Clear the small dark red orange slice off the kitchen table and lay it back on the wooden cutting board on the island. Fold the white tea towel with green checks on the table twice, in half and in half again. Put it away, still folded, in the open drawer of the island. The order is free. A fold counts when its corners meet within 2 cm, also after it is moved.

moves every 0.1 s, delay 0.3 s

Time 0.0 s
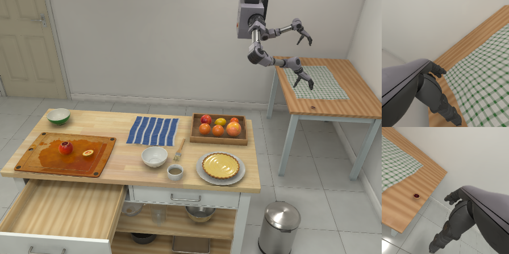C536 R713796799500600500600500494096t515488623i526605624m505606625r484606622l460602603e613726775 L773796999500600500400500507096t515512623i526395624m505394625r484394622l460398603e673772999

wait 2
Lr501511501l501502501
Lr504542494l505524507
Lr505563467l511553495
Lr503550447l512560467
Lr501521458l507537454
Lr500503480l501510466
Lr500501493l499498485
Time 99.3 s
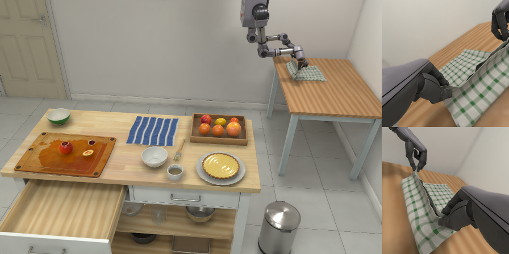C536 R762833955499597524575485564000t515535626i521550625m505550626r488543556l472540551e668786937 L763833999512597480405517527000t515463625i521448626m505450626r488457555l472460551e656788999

hold
hold
hold
hold
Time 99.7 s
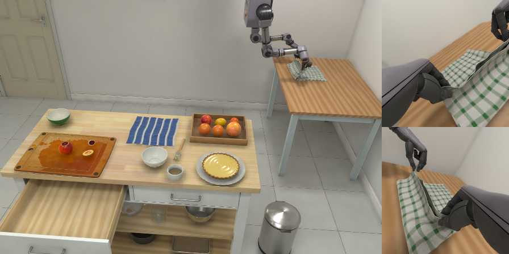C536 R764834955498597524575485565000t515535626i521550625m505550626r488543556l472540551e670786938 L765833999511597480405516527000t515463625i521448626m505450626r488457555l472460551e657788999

hold
hold
hold
B508500500
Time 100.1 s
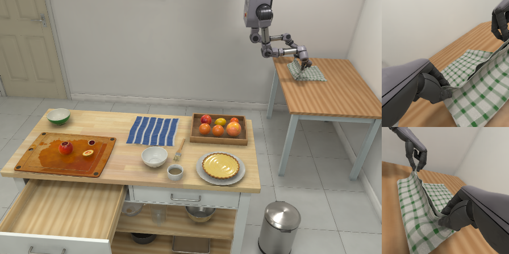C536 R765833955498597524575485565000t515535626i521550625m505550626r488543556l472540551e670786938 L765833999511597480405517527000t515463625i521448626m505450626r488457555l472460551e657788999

B523499500
B539499500
B550498500
B553498500
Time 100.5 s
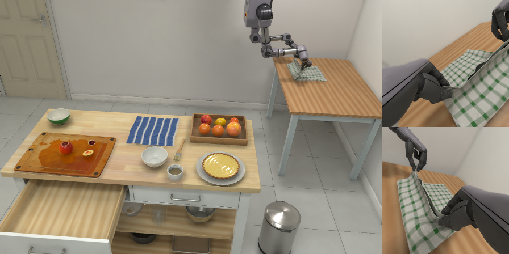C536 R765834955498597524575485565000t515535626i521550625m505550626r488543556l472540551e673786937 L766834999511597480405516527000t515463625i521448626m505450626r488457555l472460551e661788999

B548498499
B535499499
B518499500
hold
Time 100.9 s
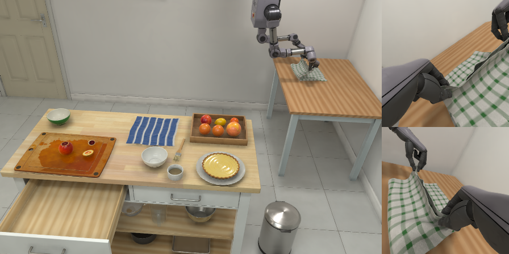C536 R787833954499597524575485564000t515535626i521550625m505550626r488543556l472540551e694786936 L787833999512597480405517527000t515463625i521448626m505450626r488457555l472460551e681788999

hold
hold
hold
hold
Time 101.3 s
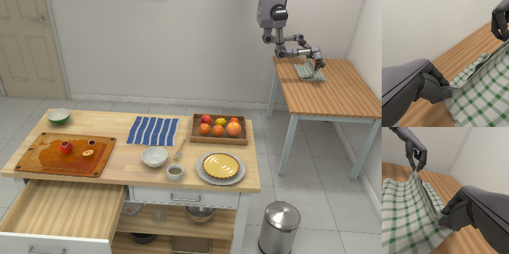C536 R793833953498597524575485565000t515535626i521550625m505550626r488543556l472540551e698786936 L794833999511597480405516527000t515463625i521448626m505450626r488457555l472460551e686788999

hold
hold
hold
R509502502501504504500 L510503502500499504500
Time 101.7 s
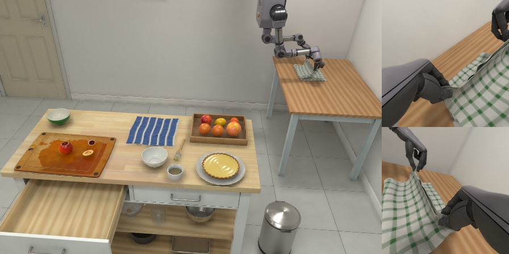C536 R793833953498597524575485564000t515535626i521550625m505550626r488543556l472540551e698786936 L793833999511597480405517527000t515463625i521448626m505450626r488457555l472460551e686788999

R518505504501509508500 L519507504500499509500
R526507505502512510500 L526509506500499511500
R525509505502512510500 L526512506501498511500
R521515502500510511500 L522517504501498511500
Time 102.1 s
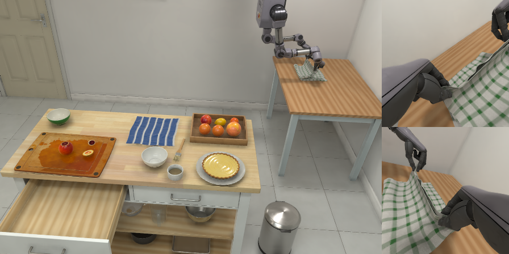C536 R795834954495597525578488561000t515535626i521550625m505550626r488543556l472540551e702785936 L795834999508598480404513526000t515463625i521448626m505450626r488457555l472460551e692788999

R520518501498509511500 L520519501501499510500
R520519501497508510500 L520521501501499509500
R517520501497507509500 L518522501502499509500
R515520500498506509500 L516521501502499509500
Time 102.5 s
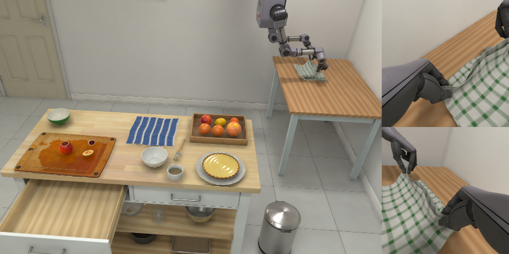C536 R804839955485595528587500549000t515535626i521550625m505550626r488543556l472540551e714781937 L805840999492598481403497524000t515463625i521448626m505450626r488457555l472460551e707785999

R513517500498506508500 L514518500501499507500
R509509500 L509511500501499504500
R502504500
hold
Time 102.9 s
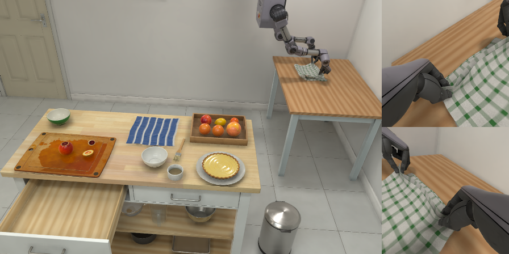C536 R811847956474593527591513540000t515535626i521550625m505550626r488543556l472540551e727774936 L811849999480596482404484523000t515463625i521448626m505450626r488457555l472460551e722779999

hold
hold
hold
hold
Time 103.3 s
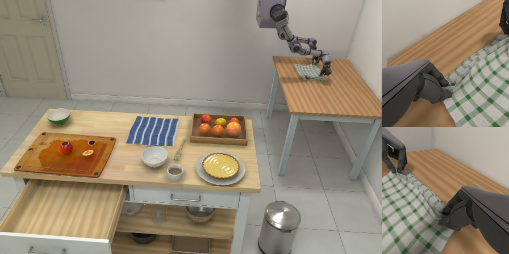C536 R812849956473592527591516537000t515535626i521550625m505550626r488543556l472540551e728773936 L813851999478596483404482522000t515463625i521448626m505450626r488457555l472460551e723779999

R504500500500501498500 L504500500
R509501500499502497500 L509501500
R511502500499503497500 L512503500
R510504500499503497500 L511506500501501500500
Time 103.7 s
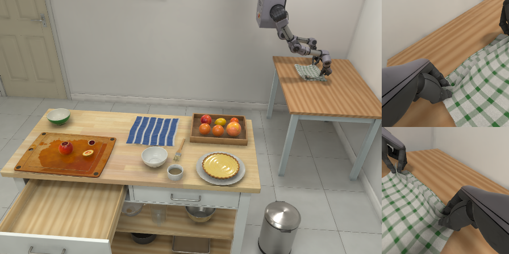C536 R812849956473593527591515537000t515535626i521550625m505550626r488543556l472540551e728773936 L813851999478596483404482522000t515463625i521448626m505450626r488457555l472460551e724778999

R507507500500503498500 L508508500
R505508500 L507508499502500500500
R504505499500501500500 L505506500
L502502499
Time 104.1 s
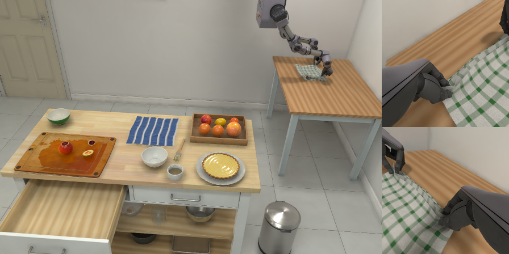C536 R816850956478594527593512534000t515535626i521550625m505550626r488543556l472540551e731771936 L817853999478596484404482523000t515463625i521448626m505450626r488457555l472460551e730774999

R500500500 L499500500500500499500
L499500500
hold
hold
